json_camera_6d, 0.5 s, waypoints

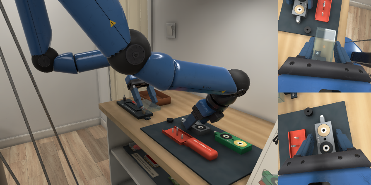R 199 106 758, -29 60 75, 87 -16 47, 64. L 31 38 817, 33 90 -29, -87 17 -46, 56. Base. Camera 364, -2 -95 -30
{"right": {"position": [0.199, 0.106, 0.758], "rotation": [-0.399, -0.787, 0.471, 0.869, -0.162, 0.467], "gripper": 0.064}, "left": {"position": [0.031, 0.038, 0.817], "rotation": [0.368, -0.400, -0.839, -0.870, 0.171, -0.463], "gripper": 0.056}, "base": [0.000, 0.000, 0.000]}

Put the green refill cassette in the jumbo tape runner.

{"right": {"position": [0.205, 0.084, 0.744], "rotation": [-0.407, -0.770, 0.492, 0.870, -0.162, 0.466], "gripper": 0.064}, "left": {"position": [0.031, 0.038, 0.817], "rotation": [0.369, -0.400, -0.839, -0.869, 0.171, -0.464], "gripper": 0.046}, "base": [0.000, 0.000, 0.000]}
